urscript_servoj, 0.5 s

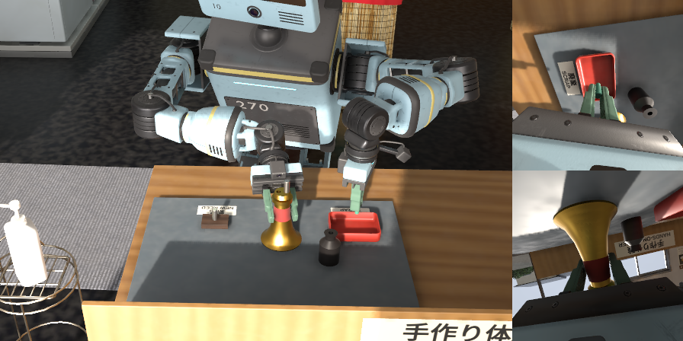R joints 122 0 -91 89 19 -68 82, 633 155 88, 87 35 -34, -37 93 0, 40. L joints 153 47 -112 90 -70 91 123, 558 301 95, -1 0 -100, 99 -11 -1, 10. Torso joints 295. Base. Camera 1740 388 933, -81 -21 -54, -26 97 0
servoj([2.1237, 0.0081, -1.5838, 1.5564, 0.3323, -1.1865, 1.4397]) # right
rq_move(163) # right
servoj([2.6736, 0.8151, -1.9482, 1.5703, -1.2254, 1.5830, 2.1530]) # left
rq_move(231) # left
set_torso([0.295])
set_base([0.000, 0.000, 0.0000])

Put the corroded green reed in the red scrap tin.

servoj([2.1222, 0.0060, -1.5858, 1.5512, 0.3323, -1.1857, 1.4396]) # right
rq_move(195) # right
servoj([2.6521, 0.8231, -1.9763, 1.5948, -1.2422, 1.5337, 2.1629]) # left
rq_move(255) # left
set_base([0.000, 0.000, 0.0002])
